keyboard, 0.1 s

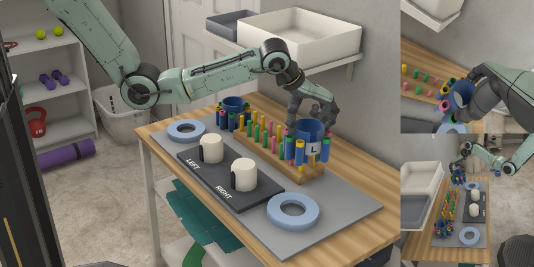R 281 621 1087, 1 100 0, 95 -1 30, 82, tips 20 5 149, 31 106 150, 8 106 150, -14 52 67. Base. Camera 857, -2 51 86, 100 4 0

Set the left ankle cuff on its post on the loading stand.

> a21 w13 e5 x15
